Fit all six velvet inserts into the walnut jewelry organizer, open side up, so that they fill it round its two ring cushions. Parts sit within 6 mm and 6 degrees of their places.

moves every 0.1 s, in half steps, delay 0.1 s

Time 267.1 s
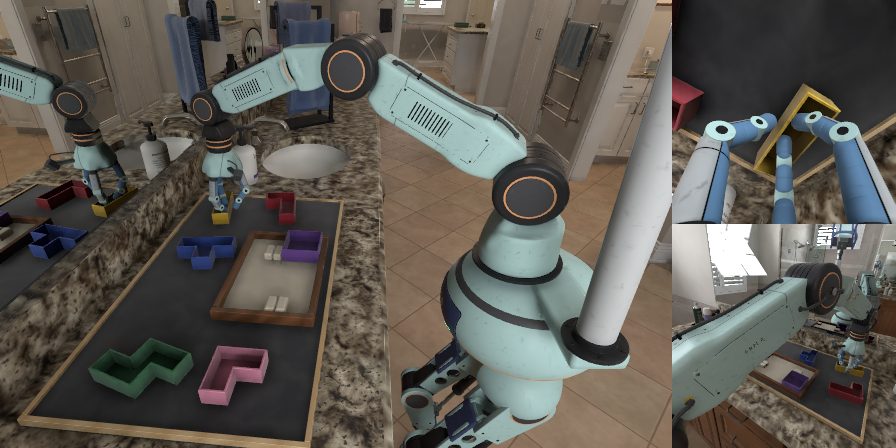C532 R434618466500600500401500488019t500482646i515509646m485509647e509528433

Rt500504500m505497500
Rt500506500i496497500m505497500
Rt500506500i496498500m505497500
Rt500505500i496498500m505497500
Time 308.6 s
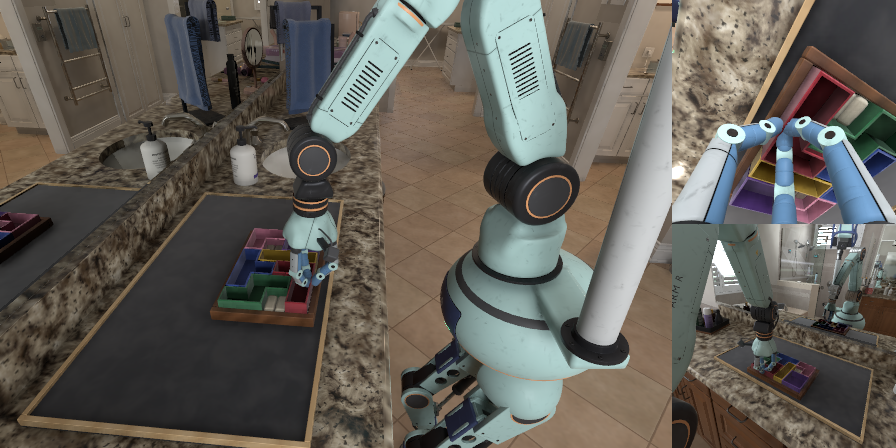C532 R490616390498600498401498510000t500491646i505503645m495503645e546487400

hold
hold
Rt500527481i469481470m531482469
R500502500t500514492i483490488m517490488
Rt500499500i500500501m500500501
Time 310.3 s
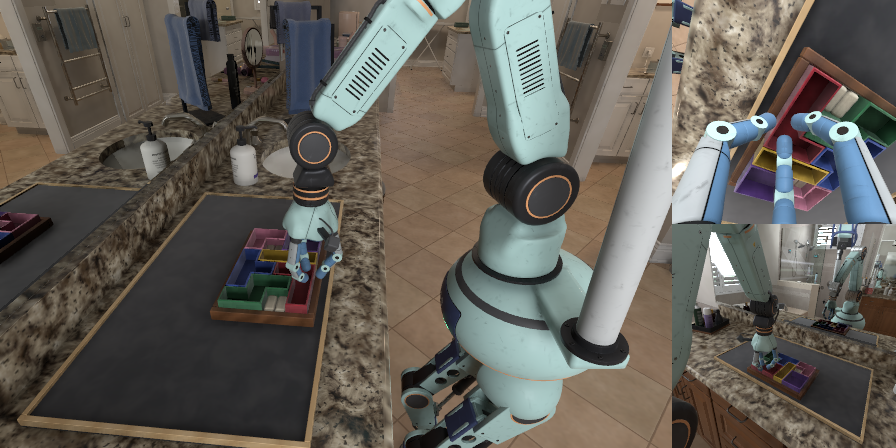C532 R490607390498600498401498510019t500482647i515509646m485509646e556483401

R532406506
R537424506
R531446504
R523466502
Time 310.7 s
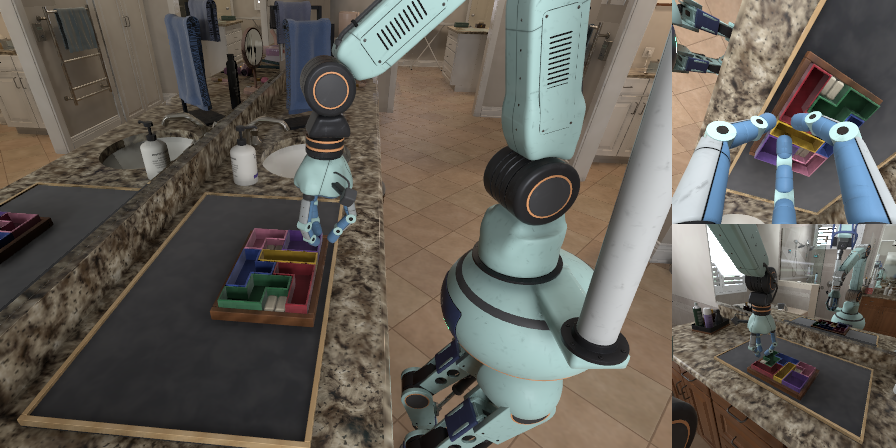C532 R496589391497600498401497510019t500482647i515509646m485509646e570479403

R513480500
hold
hold
hold
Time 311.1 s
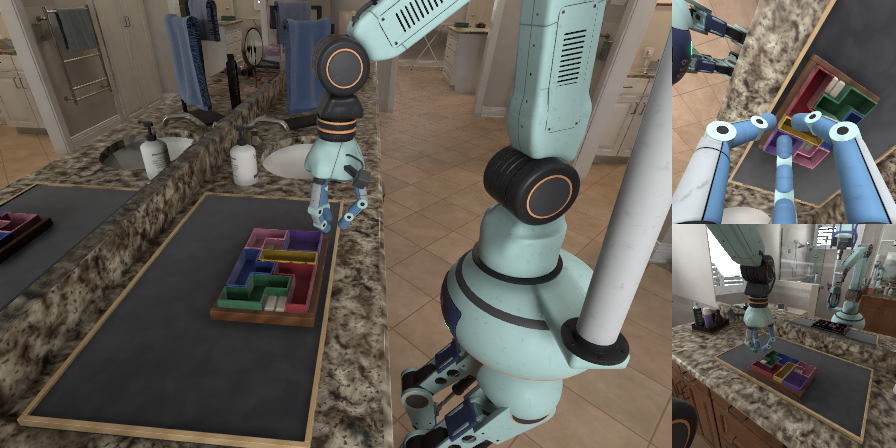C532 R500584391498600498401498510019t500482647i515509646m485509646e575478404

hold
hold
hold
hold
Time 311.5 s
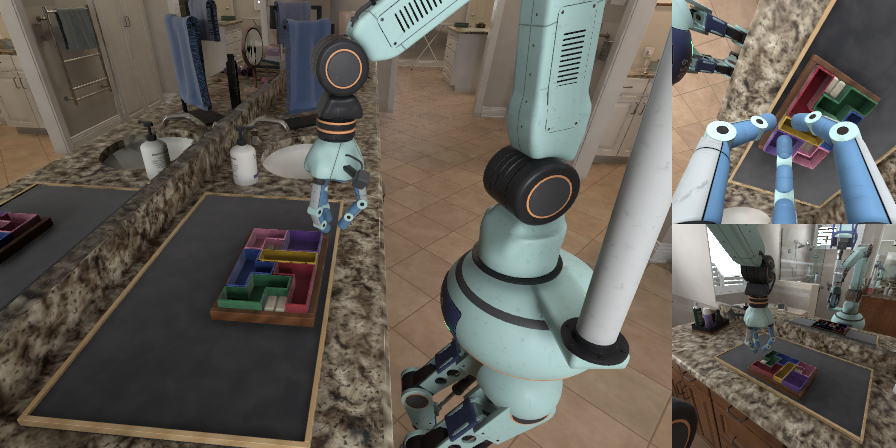C532 R500584391498600498401498510019t500482647i515509646m485509646e575478404

hold
hold
hold
hold
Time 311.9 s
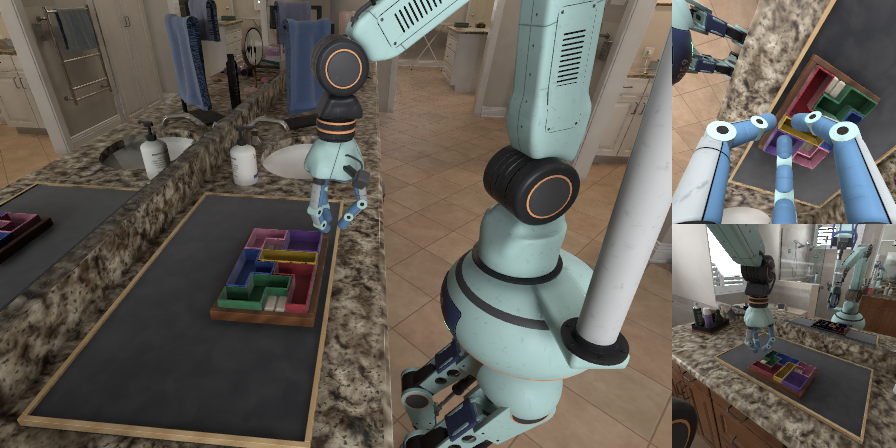C532 R500584391498600498401498510019t500482647i515509646m485509646e575478404

done
